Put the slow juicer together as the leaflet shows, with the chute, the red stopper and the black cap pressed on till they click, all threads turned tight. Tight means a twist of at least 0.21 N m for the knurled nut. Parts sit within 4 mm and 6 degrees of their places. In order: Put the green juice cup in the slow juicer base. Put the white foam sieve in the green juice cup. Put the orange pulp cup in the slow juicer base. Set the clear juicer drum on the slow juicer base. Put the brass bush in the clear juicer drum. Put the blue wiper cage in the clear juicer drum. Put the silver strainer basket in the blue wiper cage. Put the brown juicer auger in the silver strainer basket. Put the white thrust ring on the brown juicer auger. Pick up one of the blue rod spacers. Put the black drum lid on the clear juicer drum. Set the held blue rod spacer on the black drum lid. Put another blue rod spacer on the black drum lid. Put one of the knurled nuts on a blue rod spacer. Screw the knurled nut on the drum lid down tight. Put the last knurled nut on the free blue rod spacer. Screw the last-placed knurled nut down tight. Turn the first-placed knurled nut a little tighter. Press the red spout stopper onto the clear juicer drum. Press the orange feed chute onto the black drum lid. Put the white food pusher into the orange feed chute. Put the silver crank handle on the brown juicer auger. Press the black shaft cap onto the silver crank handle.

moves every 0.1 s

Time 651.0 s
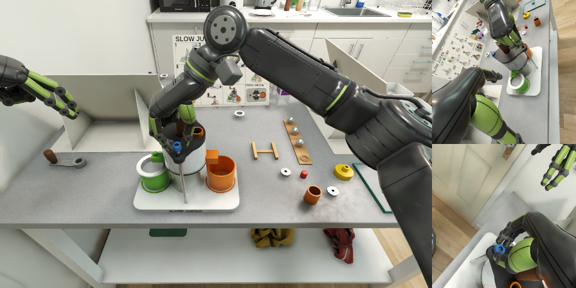C541 R481572333501600495402500482013t515531625i523559626m507559625r490542559l479540554e567551313 L424552320499600499418499443096t519525618i522387621m504383624r491467568l481466562e373551261 E500541

R501500499
hold
hold
R501505499499499500500
R501510499
R501510499
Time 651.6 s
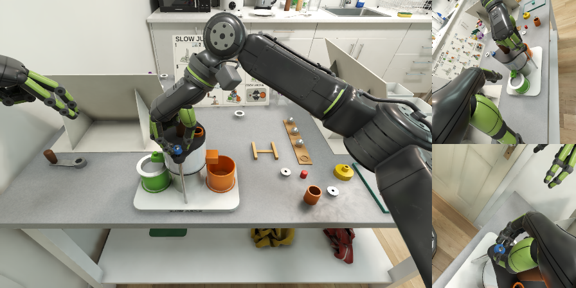C541 R481575333501600494402500481013t515531625i523559626m507559625r490542559l479540554e567552313 L424552320499600499418499443096t519525618i522387621m504383624r491467568l481466562e373551261 E500541

R502507499
R502503499
R501500499
hold
hold
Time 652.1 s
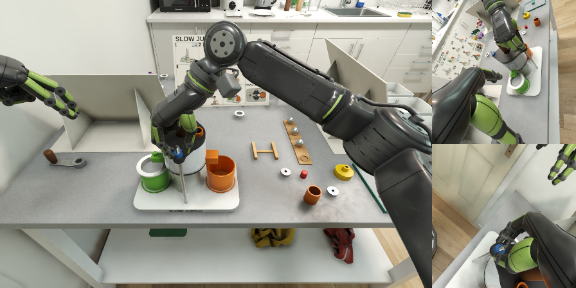C541 R481577333501600495402500481013t515531625i523559626m507559625r490542559l479540554e567554313 L424552320499600499418499443096t519525618i522387621m504383624r491467568l481466562e373551261 E500541

Rt500503499i500499499m500499499
Rt499500500i500499500m500499500
Rt500498500i500502500m500502500
Rt500496500i500504500m500504500
Rt500490500i500512500m500512500r500499502l500500501
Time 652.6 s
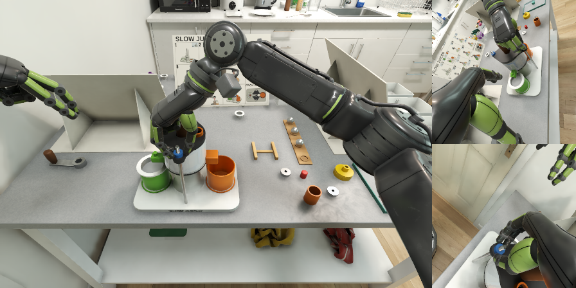C541 R481577333501600494402500481019t515528625i524562625m507562625r490542560l479540554e567554313 L424552320499600499418499443096t519525618i522387621m504383624r491467568l481466562e373551261 E500541

Rt500492500m500511500r500498503l500500502
Rt500496500i500507500r500498503
Rr500499503l500500502
hold
Rr500500502l500500502
R501492499r500500502
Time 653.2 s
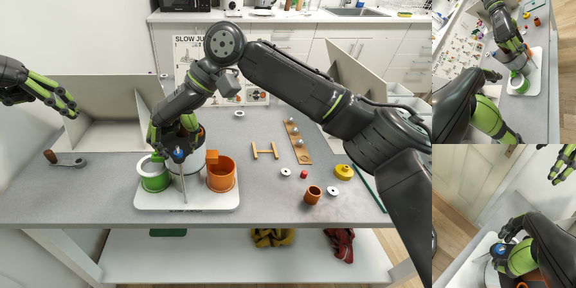C541 R481577333501600494402500481034t515522625i524572626m507572625r490540564l478540557e567554313 L424552320499600499418499443096t519525618i522387621m504383624r491467568l481466562e373551261 E500541

R502480499
R510473497500503500500r500501501l501500501
R524474495500509500500e524485495
R537479493501514500500l500499501
R546486492501516499500l500499501
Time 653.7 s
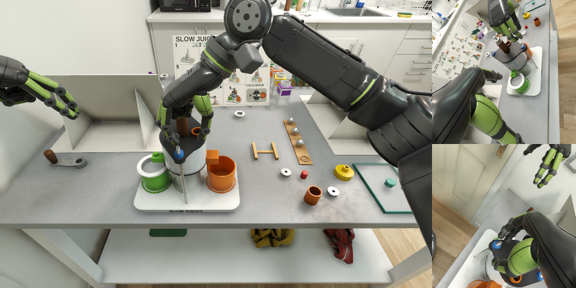C541 R490566332501600495400500493034t515522625i524572626m507572625r490540566l479540559e577548311 L424552320499600499418499443096t519525618i522387621m504383624r491467568l481466562e373551261 E500541

R548490492500517499500
R547491492500518500500
R547491492501518500500
R547491491501518499500
R547491491500518499500e539493472
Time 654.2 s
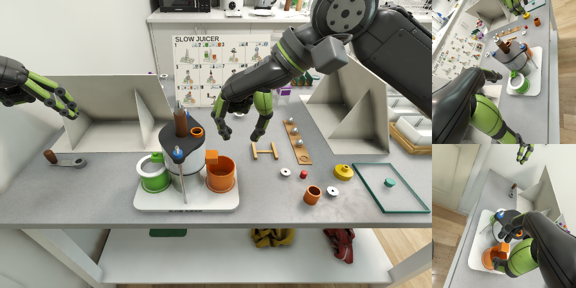C541 R515561328500600497404501527034t515522625i524572626m507572625r490540566l478539560e601547300 L424552320499600499418499443096t519525618i522387621m504383624r491467568l481466562e373551261 E500541

R548491492500518499500
R548491492501518499500
R547492492501518500500
R547492492500518500500
R547491492500518499500
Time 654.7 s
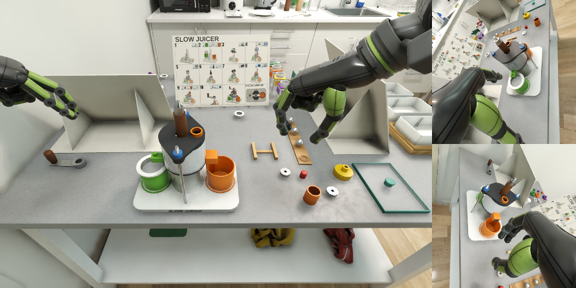C541 R538557325499600498416501555034t515522625i524572626m507572625r490540566l478539560e619546283 L423552321499600499418499443096t519525618i522387621m504383624r491467568l481466562e372551261 E500541

R547491492500518499500
R547491492501518499500
R547491491501518499500
R547491491500518499500
R546491492500517499500
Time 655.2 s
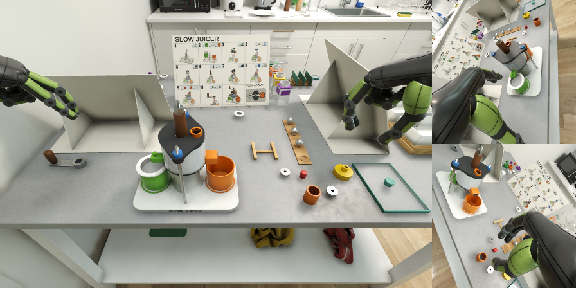C541 R564553321500600499440500580034t515522625i524572626m507572625r490540566l478539560e630547264 L423552321499600499418499443096t519525618i522387621m504383624r491467568l481466562e372551261 E500541

R545492492501517499500
R539493493501515499500
R530494494500511499500
R518496497500507499500
R507497499
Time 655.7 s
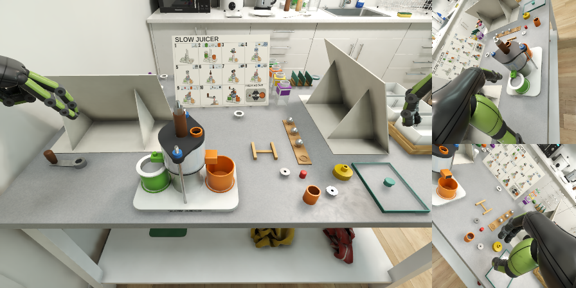C541 R585549318501600500464500593034t515522625i524572626m507572625r490540566l478539560e633548253 L423552321499600499418499443096t519525618i522387621m504383624r491467568l481466562e372551261 E500541

R501498499500501500500
hold
hold
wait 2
R499500500
hold
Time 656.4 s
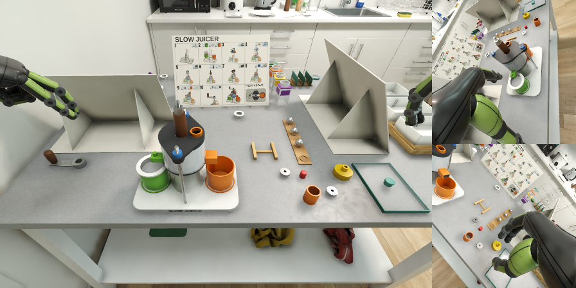C541 R585549318501600500465500594034t515522625i524572626m507572625r490540566l478539560e634548253 L423552321499600499418499443096t519525618i522387621m504383624r491467568l481466562e372551261 E500541

hold
hold
B500496500
B500485500
B500470501
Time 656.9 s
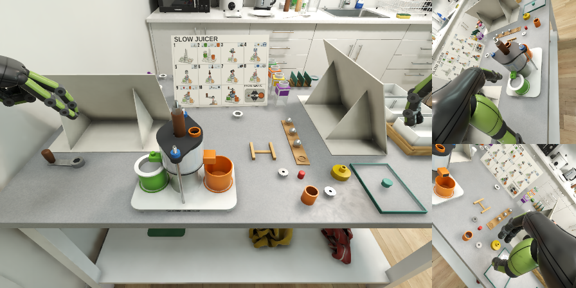C541 R585548318501600500465501594034t515522625i524572626m507572625r490540566l478539560e634548253 L424553321500600499418499443096t519525618i522387621m504383624r491467568l481466562e373551261 E500541

R506501499 B501458501
B501453501
B501456500
B500466500
B500482500
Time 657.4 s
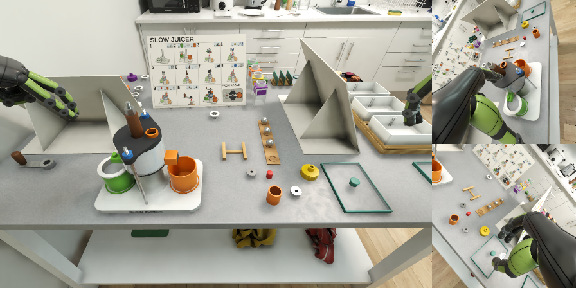C541 R584550318500600500465500594034t515522625i524572626m507572625r490540566l478539560e630548253 L423552321498600499418498443096t519525618i522387621m504383624r491467568l481466562e368551261 E500541

hold
hold
R497498500
hold
hold
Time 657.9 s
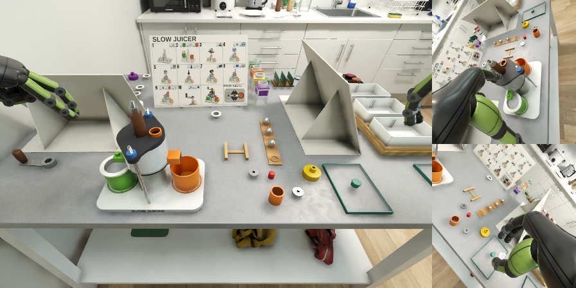C541 R585549318501600500465500594034t515522625i524572626m507572625r490540566l478539560e634548253 L424552321499600499418499443096t519525618i522387621m504383624r491467568l481466562e373551261 E500541

hold
hold
hold
hold
L502499500t498495503i501501501m501505501r500498499l500499500
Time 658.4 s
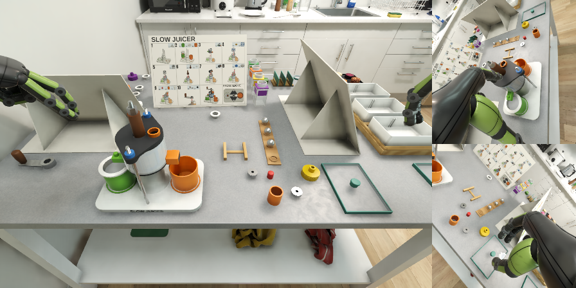C541 R585549318501600500465500594034t515522625i524572626m507572625r490540566l478539560e634548253 L424552321499600499418499443096t519525618i522387621m504383624r491467568l481466562e372551261 E500541

L514498504500496500500t496475507i502518504m503523501r499493499l498495498
L528497509500493500500
L539496514500490500500i501518502m501514500
L546496517500488500500t499489501i500513500m500512500
L550497518500487499500i500512500m500512500
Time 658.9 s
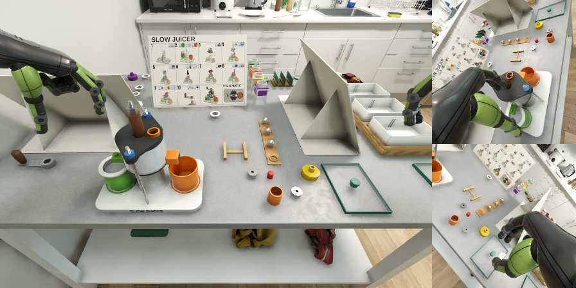C541 R585549318501600500465500594034t515522625i524572626m507572625r490540566l478539560e634548253 L442551328499600499428498430071t515497627i524413625m506410625r490460566l478461560e378549273 E500541

L550499518500487499500i500512500m500512500
L549503517501487499500t500497498i500505500m500511500
L549508516501487499500t500492499i500505500m500505500e527491530
L548514516500487499500t500490500i500503500m500504500e528493528
L546518516500488500500t500499500i500501500m500501500
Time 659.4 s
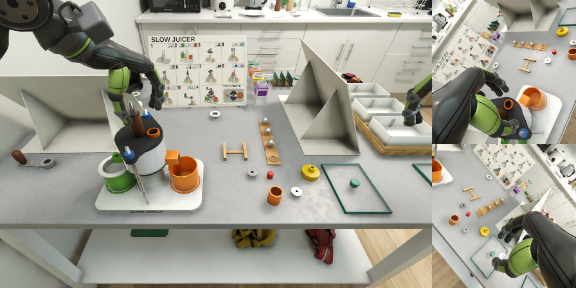C541 R585549318501600500465500594034t515522625i524572626m507572625r490540566l478539560e633548253 L469556338500600498447498415050t515488624i524423625m506423625r490460566l478461560e392545291 E500541

L544522516501488500500t500496500i500504500m500504500r500499499l501500499
L543525515501488499500t500496500i500501500m500501500l501500500
L542527514500489499500
L541527514500489499500t500497500i500501500m500501500
L541527514501489499500t500498500i500499500m500499500
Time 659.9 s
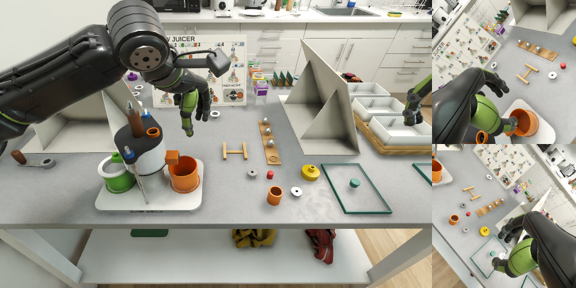C541 R585549317501600500465500594034t515522625i524572626m507572625r490540566l478539560e633548253 L492570346501600498467499406044t515484624i524425625m506425625r490460566l479461560e411546304 E500541

L541527514501489499500
L541527515500489499500i500499500e543505515
L541527515500488499500
L541527515501488500500
L541528514501489500500
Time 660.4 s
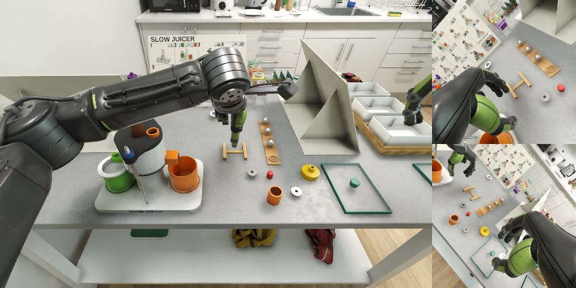C541 R584549317501600500465500594034t515522625i524572626m507572625r490540566l478539560e633548253 L515585355501600499487499401045t515483625i524424625m506423625r490460566l479461560e434550312 E500541

L539530514501490499500
L534533512501491499500
L522540508500493499500e530517499
L510544504
L502538501
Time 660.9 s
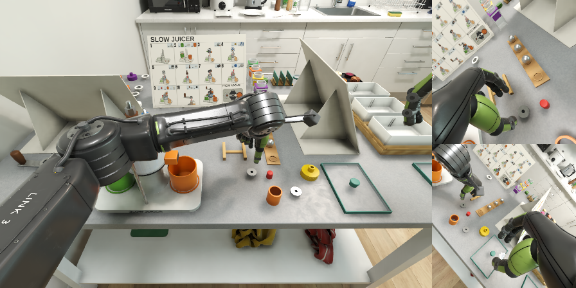C541 R584549317500600500465500594034t515522625i524572626m507572625r490540566l478539560e632548253 L528604360502600499499499400045t515483625i524424625m506423625r490460566l479461560e452559313 E500541

L499528499501500500500
L499514499
hold
L499499499
hold
hold
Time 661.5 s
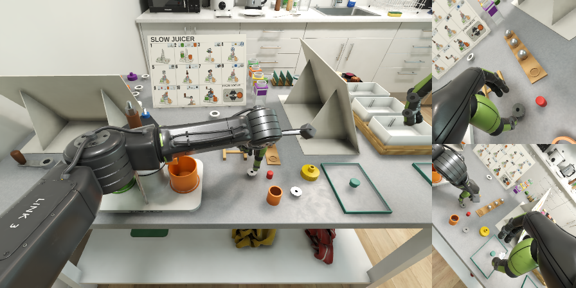C541 R584549317500600500465500594034t515522625i524572626m507572625r490540566l478539560e633548253 L529612360502600500499500400045t515483625i524424625m506423625r490460566l479461560e453564312 E500541

hold
L498499499
L497499500
hold
hold
L499509498
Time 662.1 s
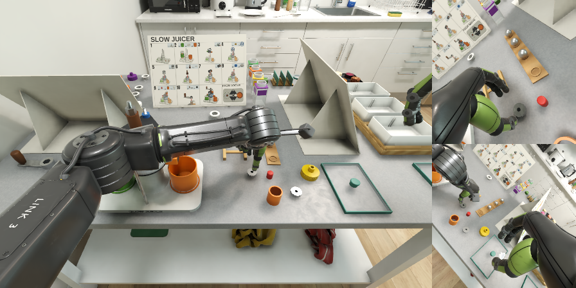C541 R584549317500600500465500594034t515522625i524572626m507572625r490540566l478539560e633548253 L528612360502600500499500400045t515483625i524424625m506423625r490460566l479461560e452564312 E500541

L499519498
L499522498
L499520499
L499518499e501507498
L499516499
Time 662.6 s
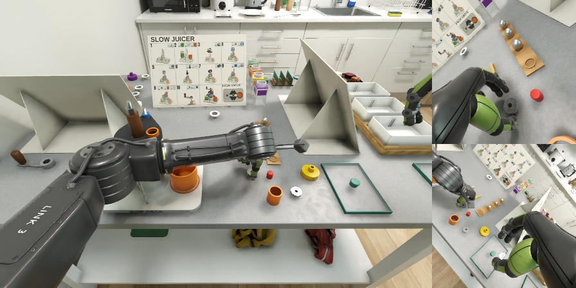C541 R584549317500600500465500594034t515522625i524572626m507572625r490540566l478539560e633548253 L528623360502600500499500400045t515483625i524424625m506423625r490459566l479461560e452569311 E500541

L499508499
hold
L500499499
hold
Lt500495500i500505500m500505500
hold
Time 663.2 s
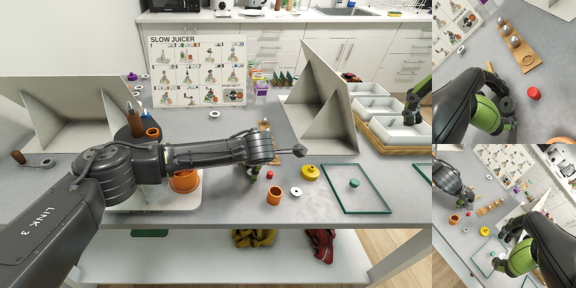C541 R584549317500600500465500594034t515522625i524572626m507572625r490540566l478539560e633548253 L528625360502600500499500400042t515482625i524425625m506424625r490459566l479461560e453571311 E500541

Lt500495500i500505500m500505500
Lt500495500i500505500m500505500
Lt500496500i500505500m500505500
Lt500495500i500505500m500505500
Lt500495500i500505500m500505500
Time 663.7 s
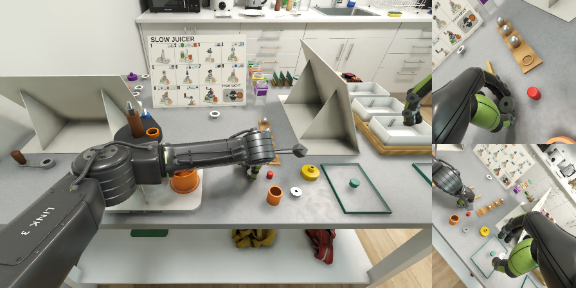C541 R584549317500600500465500594034t515522625i524572626m507572625r490540566l478539560e633548253 L528625360502600500499500400027t515475625i524433625m506433625r490459566l479461560e453571311 E500541

Lt500495500i500505500m500505500
Lt500500499i500501500m500505500
Lt500496499i500502499m500501499
Lt501490498i499504499m500502499r500500498l500500498
Lr500500497
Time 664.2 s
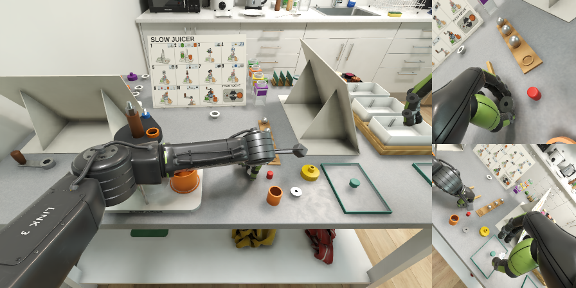C541 R584549317500600500465500594034t515522625i524572626m507572625r490540566l478539560e633548253 L528625360502600500499500400023t515473625i524435626m506436625r490459565l479461559e453571311 E500541

Lm500503499l501500497
Li499505498r500500497
L499499499t500492498r500500497l501499497
hold
Li500505499r500500497l500500498
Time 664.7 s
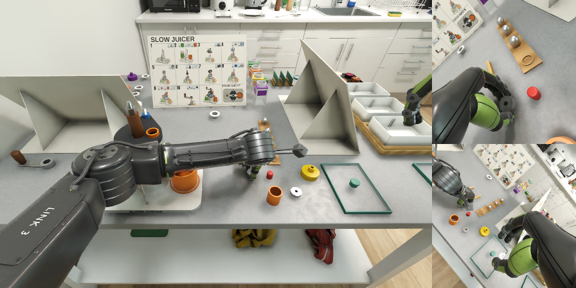C541 R584549317500600500465500594034t515522625i524572626m507572625r490540566l478539560e633548253 L528625360502600500499500400022t515473625i523435625m506436625r490460561l479460555e453571311 E500541

L499496499l500500498
L499483499
R496499499 L499467499t501492498r500499499l500499499
R484499499500496500500 L498454500
R469500500500492500500 L496447500e499471504
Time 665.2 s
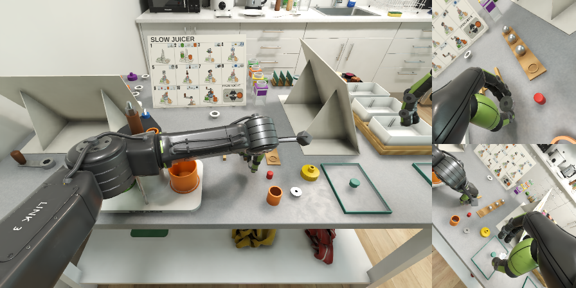C541 R582549317500600500463500593034t515522625i524572626m507572625r490540566l478539560e632548254 L528614360502600500499500400022t515473624i524435625m506436625r490459558l479460553e452565312 E500541

R456501502500490500500 L490444500500501500500r499499499l500499499e492470503
R448501503500488500500 L482446501500502500500e486471503
R444501503500487500500 L471453503499504500500
R444501502500487500500 L461460504499505500500
R444501501500487500500 L455463505500506500500
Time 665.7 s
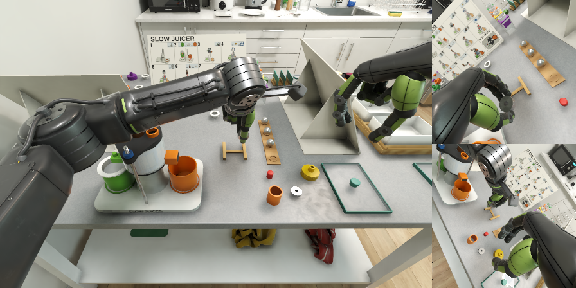C541 R555550319501600500443501582034t515522625i524572626m507572625r490540566l478539560e624544273 L516587361502600499494500400022t515472624i524435625m506436625r490458557l478459552e440551313 E500541

R444502501500487500500 L453468504500506500500
R445501502500487500500e471490536 L452470504500506500500
R446501502501487500500 L452470505500506500500
R446501502501487501500 L451471505500507500500
R449502501500488501500 L449476505499507500500e464492486
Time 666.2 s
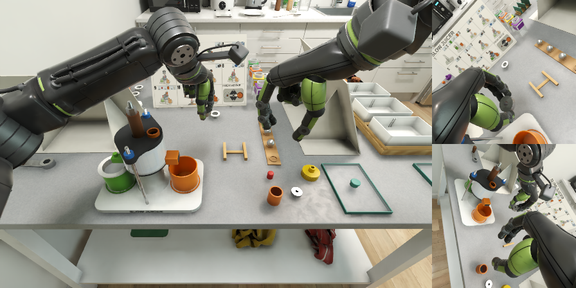C541 R526552321501600500425501566034t515522625i524572626m507572625r490540566l478539560e608540293 L491571364502600499482500402022t515472624i524435625m506436625r490458557l478459552e419547308 E500541

R458501501500490500500 L447483506499507500500
R470500500500493500500 L445489506500507500500
R484500500 L446497505500507500500
R496500499501499501500 L449501505500507500500
L459503504500505501500
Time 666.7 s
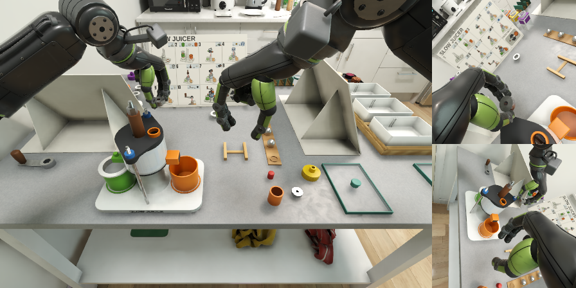C541 R512552321501600500418501557034t515522625i524572626m507572625r490540566l478539560e599539300 L462567368502600498469499405022t515472624i524435625m506436625r490458557l478459552e401548298 E500541

L471502502500504501500
L485500501
R501499499 Lt502492498i499505499m500504498r500499500
L501499499
hold
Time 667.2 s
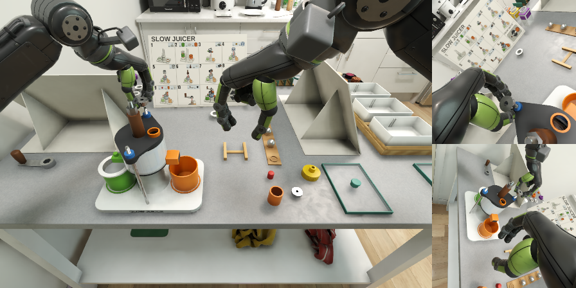C541 R512552321500600500418500557034t515522625i524572626m507572625r490540566l478539560e599539300 L454568369502600498466499406022t516473624i524435626m506436625r490458557l478459552e397550295 E500541

hold
hold
L501499499
R501499498 L503499499
hold
hold
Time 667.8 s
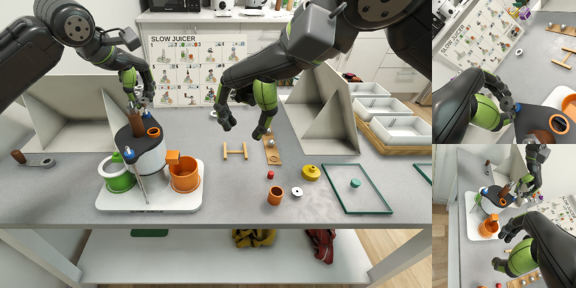C541 R512552321500600500418500557034t515522625i524572626m507572625r490540566l478539560e599539300 L455568369501600498466499406022t516473624i524435626m506436625r490458557l478459552e398550296 E500541

L500498498
hold
L500499499500500499500
L500501499
L500503499500500498500
L500504499e497501498
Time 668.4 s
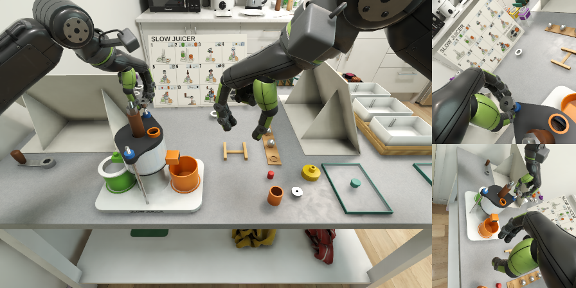C541 R512552321500600500418500557034t515522625i524572626m507572625r490540566l478539560e599539300 L455569368503600498466499406022t516473624i524435626m506436625r490458557l478459552e397551295 E500541

L500505499
L500505499
R501499499 L500507499
L500506499
L500504499
